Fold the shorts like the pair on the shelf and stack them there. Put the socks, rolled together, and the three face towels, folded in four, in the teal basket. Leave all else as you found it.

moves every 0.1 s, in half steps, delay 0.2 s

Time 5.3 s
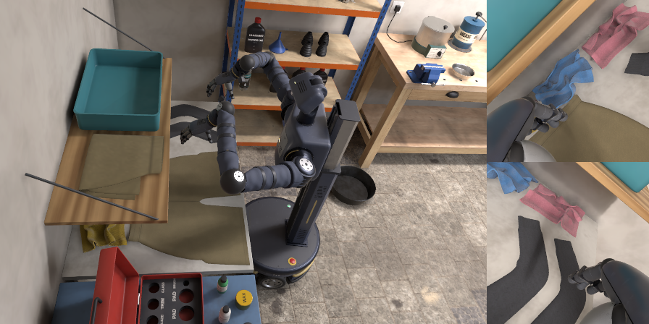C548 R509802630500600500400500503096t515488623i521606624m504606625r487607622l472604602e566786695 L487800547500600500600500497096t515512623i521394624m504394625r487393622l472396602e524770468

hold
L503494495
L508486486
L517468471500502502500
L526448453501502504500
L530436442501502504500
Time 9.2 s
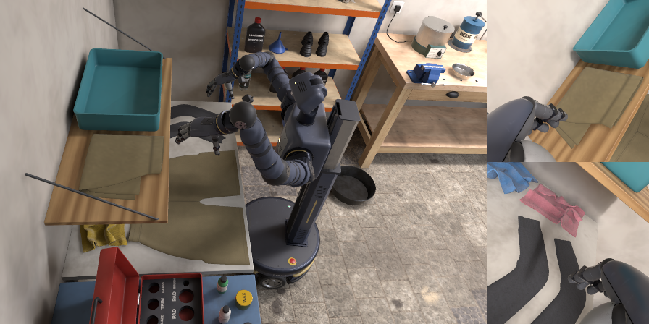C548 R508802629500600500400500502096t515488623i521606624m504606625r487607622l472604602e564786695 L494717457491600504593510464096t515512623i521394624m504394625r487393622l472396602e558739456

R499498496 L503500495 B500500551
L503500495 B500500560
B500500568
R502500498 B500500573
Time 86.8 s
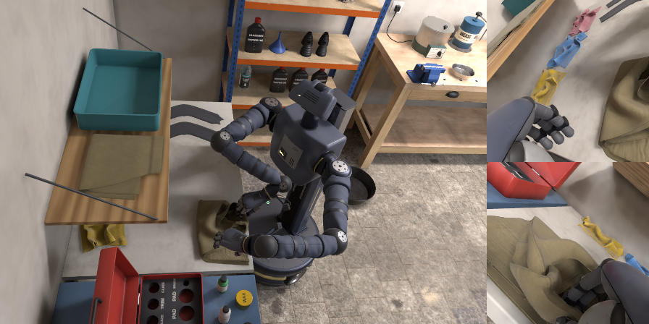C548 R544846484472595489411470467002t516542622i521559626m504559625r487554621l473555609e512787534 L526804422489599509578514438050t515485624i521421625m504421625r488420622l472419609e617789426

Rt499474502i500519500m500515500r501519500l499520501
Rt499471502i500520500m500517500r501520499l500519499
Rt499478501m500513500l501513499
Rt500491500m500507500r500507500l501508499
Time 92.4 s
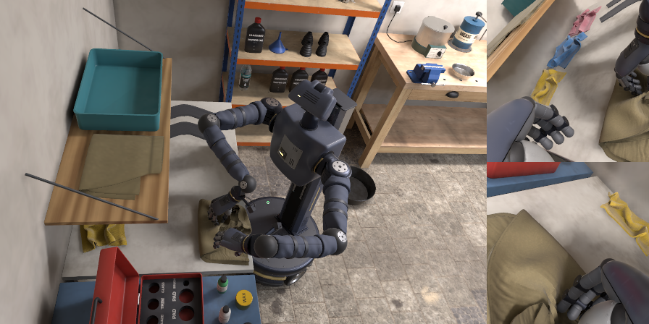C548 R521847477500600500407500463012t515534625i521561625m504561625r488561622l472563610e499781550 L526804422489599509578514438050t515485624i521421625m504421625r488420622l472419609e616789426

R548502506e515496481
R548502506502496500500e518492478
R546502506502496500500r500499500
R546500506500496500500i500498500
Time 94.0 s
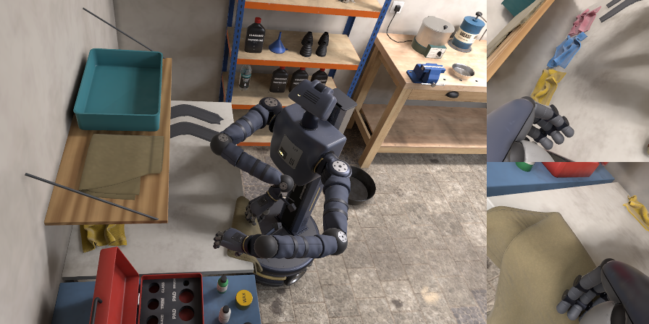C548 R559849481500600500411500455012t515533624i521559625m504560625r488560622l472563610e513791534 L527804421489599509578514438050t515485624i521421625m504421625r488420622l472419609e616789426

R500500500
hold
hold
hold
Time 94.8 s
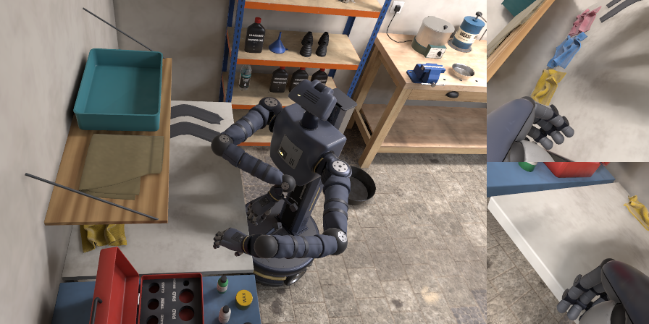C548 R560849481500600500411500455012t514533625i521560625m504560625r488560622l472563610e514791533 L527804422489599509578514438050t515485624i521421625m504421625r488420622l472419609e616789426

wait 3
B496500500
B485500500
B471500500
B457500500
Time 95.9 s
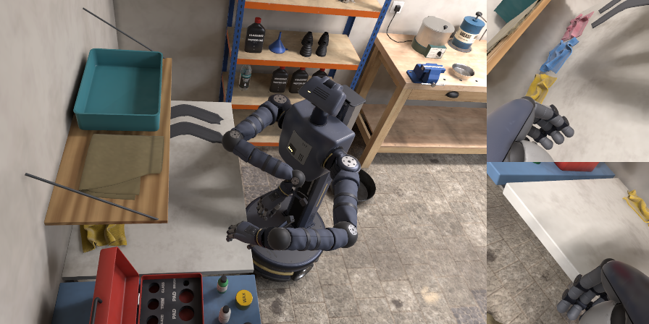C548 R576849493500600500411500455012t514533625i521560625m504560625r488560622l472563610e533791547 L543804434489599509577514438050t515485624i521421625m504421625r488420622l472419609e636789440

B447500500
B456500500
B468500500
B483500500
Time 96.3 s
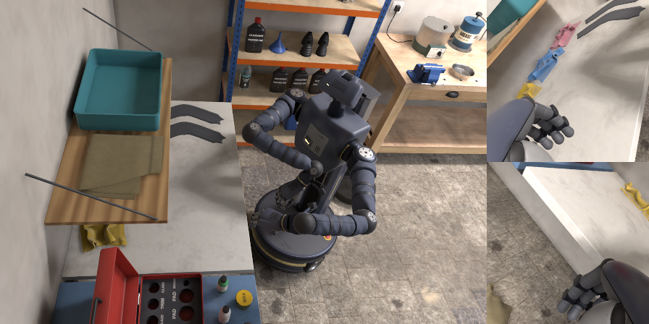C548 R596849508500600500411500455012t514533625i521560625m504560625r488560622l472563610e551791561 L563804448489599509577514438050t515485624i521421625m504421625r488420622l472419609e654789453

hold
hold
hold
hold
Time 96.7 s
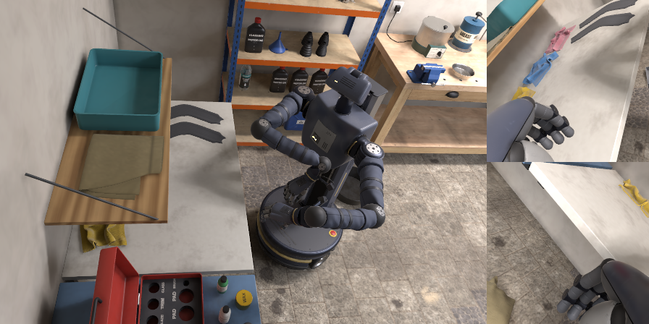C548 R601849512500600500411500455012t514533625i521560625m504560625r488560622l472563610e555791563 L568804452489599509578514438050t515485624i521421625m504421625r488420622l472419609e658789456

hold
L513506502498498498500
L524518500497494496500
L549536499495488493500
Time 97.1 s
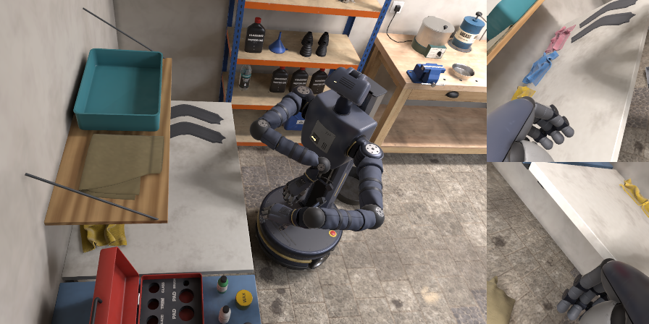C548 R601849511500600500411500455012t514533625i521560625m504560625r488560622l472563610e555791563 L568804452489599509578514438050t515485624i521421625m504421625r488420622l472419609e659789455

L567550500492484489500
L569560500492482487500
L559564502494482487500
L545568502494482489500
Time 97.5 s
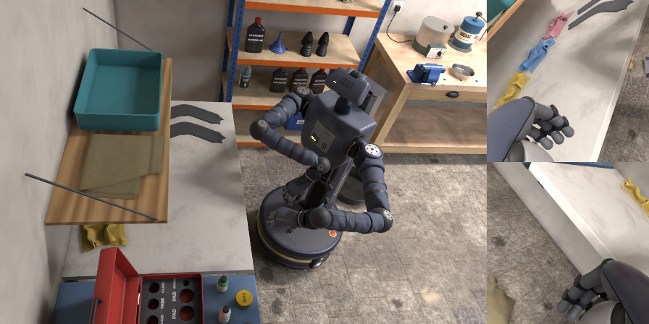C548 R601849511500600500411500455012t514533625i521560625m504560625r488560622l472563610e554791563 L579813451494600503584506446050t515485624i521421625m504421625r488420622l472419609e673793454

L535572502496482491500
L531578501496480491500e541508505
L527584501496478491500
L525588502496478491500
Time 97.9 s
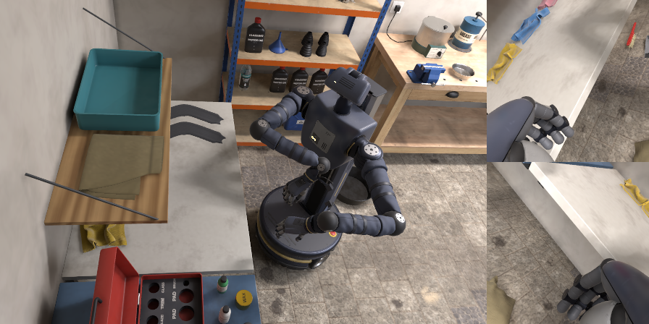C548 R601849511500600500411500455012t514533625i521560625m504560625r488560622l472563610e554791563 L589828451502600499591497458050t515485624i521421625m504421625r488420622l472419609e685796455

L521592502499478492500
L517592503499478492500
L515592503497480492500
L511594504497482494500
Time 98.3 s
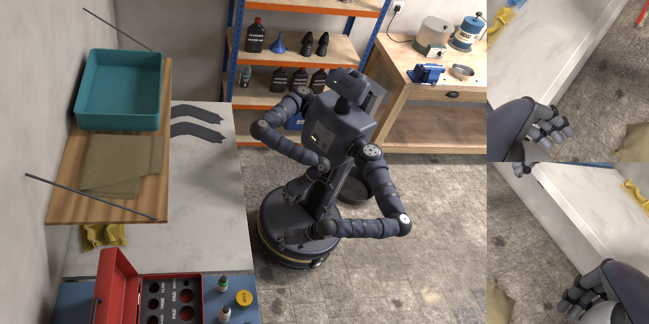C548 R601849511500600500411500455012t514533625i521560625m504560625r488560622l472563610e554791563 L594847452509600498596491473050t515485624i521421625m504421625r488420622l472419609e690800456

L505592505499486496500
L501590504499488496500
L498590502500488498500e486520501
L499590504500490498500
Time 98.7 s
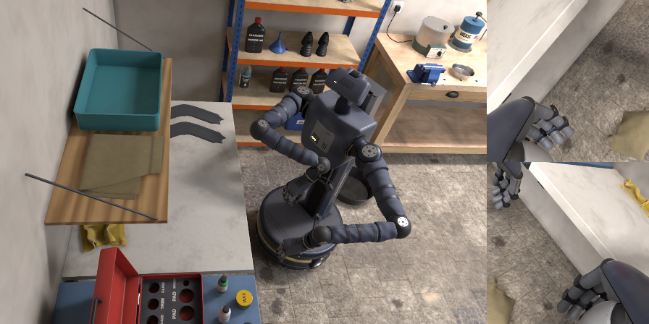C548 R601849511500600500411500455012t514533625i521560625m504560625r488560622l472563610e554791563 L596867453514599498598486486050t515485624i521421625m504421625r488420622l472419609e690805457

L499588504498492498500
L497590505498492498500
L495590505500492498500
L491590506500494498500
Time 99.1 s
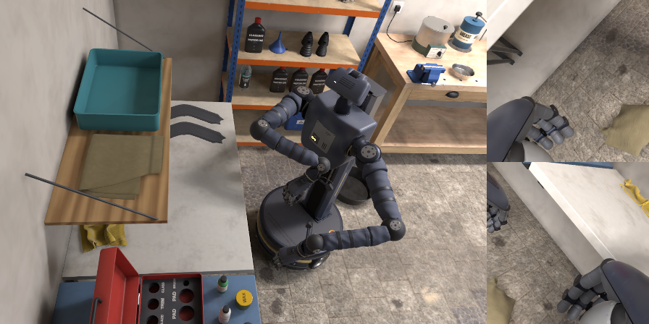C548 R601849511500600500411500455012t514533625i521560625m504560625r488560622l472563610e555791563 L596887453516599499598484493050t515485624i521421625m504421625r488420622l472419609e686811458

L489586506500496498500
L491566506
L494540503498498500500
L498518500
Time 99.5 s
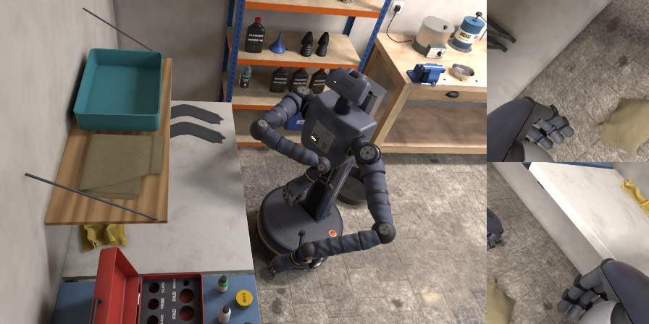C548 R601849511500600500411500455012t514533625i521560625m504560625r488560622l472563610e555791563 L594906455518598500598482497050t515485624i521421625m504421625r488420622l472419609e679820459

hold
hold
hold
hold
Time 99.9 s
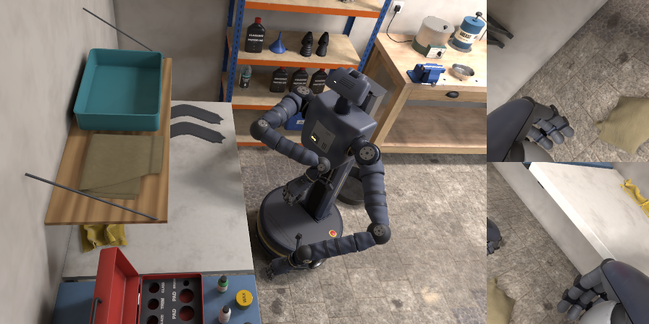C548 R601849511500600500411500455012t514533625i521560625m504560625r488560622l472563610e555791563 L593909455517598499598483498050t515485624i521421625m504421625r488420622l472419609e679821460

L498498500
hold
L498498500
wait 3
R502510502500498500500t501492500i500508501m500508500r500509500l500508500 L500502500t500508500i500492500m500492500r500492500l500492500
R505522503500496500500t501484500i500517501m500515500r500513500l500512500 L500506500500498502500t500517500i500484500m500484500r500484500l501488498
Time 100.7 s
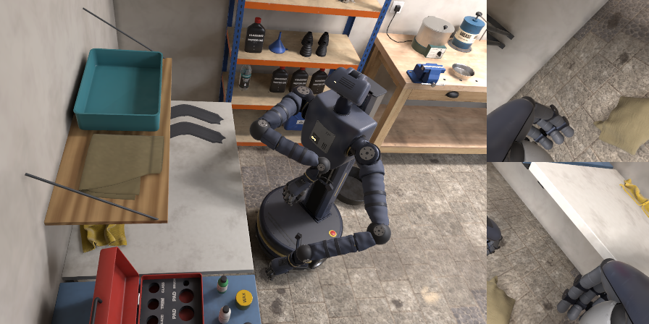C548 R601849511500600500411500455012t514533625i521560625m504560625r488560622l472563610e554792563 L593909455517598499598483498050t515485624i521421625m504421625r488420622l472419609e679821460

R509544504500492500500t500476500i500524500m500521500r500518500l500521500e500542502 L500510500t500521500i500479500m500479500r500480500l501485496
R511562506500490500500t500473499i500526499m500524500r500522500l500524498e503576506 L502514500500496502500t500516500r500485500l500489495
R509570506500488500500t500475500i500526499m500526500r500528500l499523495e502594514 L500516500500496502500l499492497
R507570507500488500500t500481500i500518500m500520500r500521500l501515495e502590520 L500516500500498502500l499496498
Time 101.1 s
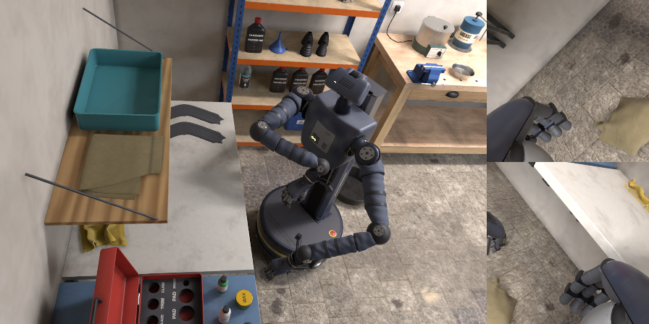C548 R602856512500600500413500451049t515515625i521580626m504578626r488576622l472580610e555800564 L593910455516599500599484499086t515504625i521402626m504403626r487403622l473404607e679822460

R505570507500490500500r500514499l500508496e504586524 L500514498501498504500
R503572506498492500500e507582527 L502512498
R501572506498492500500e508580533 L502510498500498502500
R497570507500490500500e507578539 L500510500500498502500
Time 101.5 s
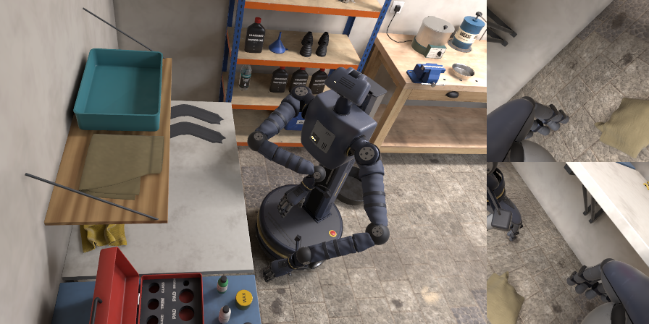C548 R604871513500600500417501445094t515493624i521602625m504601626r488601622l472598605e556819569 L593914454514599501599486501095t515508624i521398625m504398625r487398622l472399604e679823461

R495570507500490500500e508576543 L500510500500498502500
R493570505498492500500e510570545 L500510498498500502500
R491568506498492500500e513566548 L500508498499500504500
R489568506500492500500e513560550 L502508498
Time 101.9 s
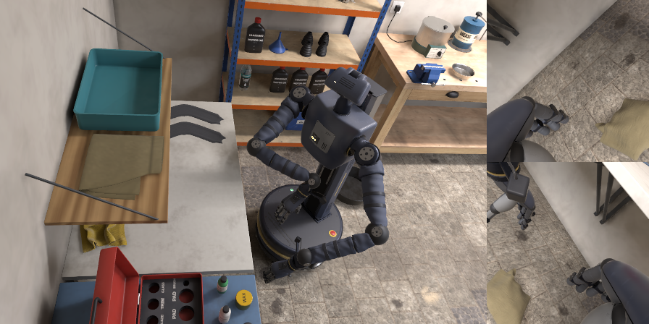C548 R603886514500600500421500439095t515492624i521602626m504601626r488602622l473598606e557835578 L593916454513599501599487502095t515508624i521398625m504398625r487398622l472398604e678824461

R487570506500492500500e507544541 L501508496500498502500
R483570507498494500500e499524529 L499508496
R479568506498494500500 L501506496500500502500
R479568506500494500500 L501506496
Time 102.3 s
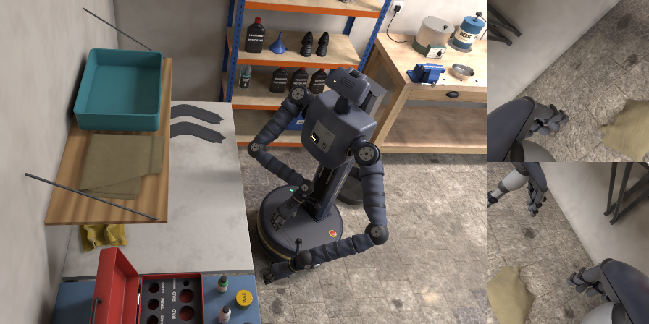C548 R600901516500600500425500434095t515492624i521602626m504601626r488602622l473598606e559845586 L593918453511599501599489503095t515508624i521398625m504398625r487398622l472398604e678825462

R477568506500494500500 L503504495500500502500
R475566507500494500500 L501504496
R481550506e498506513 L501502496498498502500
R486530502500498500500
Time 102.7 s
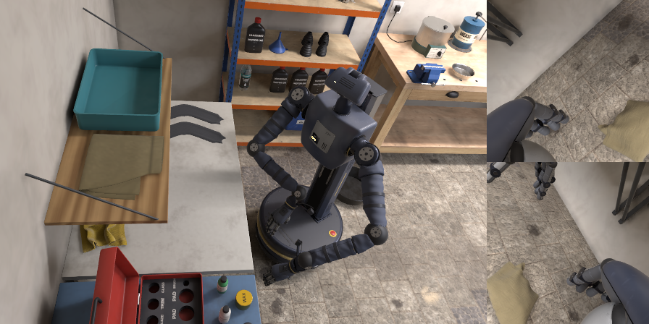C548 R595916517500600500428500431095t515492624i521602626m504601626r488602622l472598606e559848591 L593919452510600501600490502095t515508624i521398626m504398625r487398622l472398604e679826462

R494512499
L500500500
hold
hold
